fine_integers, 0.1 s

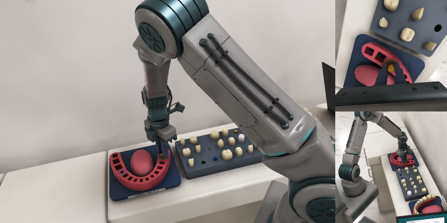R 522 -110 68, 3 0 -100, -97 23 -3, 16. Base. Camera 77 379 627, 54 -66 -52, -81 -58 -11
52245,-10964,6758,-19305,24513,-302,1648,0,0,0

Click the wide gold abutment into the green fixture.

52255,-10961,6848,-19306,24513,-302,3148,-2,0,0
